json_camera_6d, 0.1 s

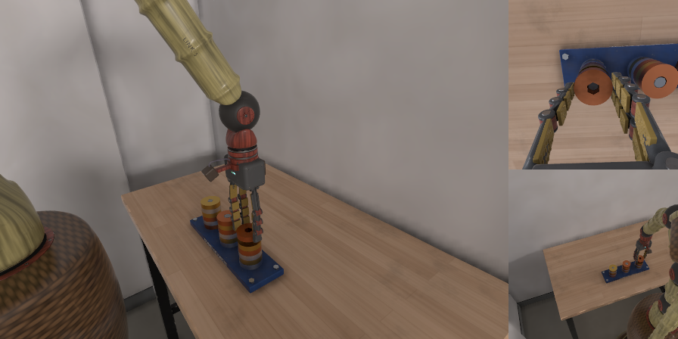R -13 137 702, 6 91 41, -55 -31 77, 57. Base. Camera 533, -6 -91 -41
{"arm": {"position": [-0.013, 0.137, 0.702], "rotation": [-0.830, 0.271, -0.487, -0.554, -0.310, 0.773], "gripper": 0.057}, "base": [0.000, 0.000, 0.000]}

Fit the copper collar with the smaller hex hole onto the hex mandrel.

{"arm": {"position": [-0.012, 0.143, 0.705], "rotation": [-0.830, 0.273, -0.486, -0.554, -0.309, 0.773], "gripper": 0.040}, "base": [0.000, 0.000, 0.000]}
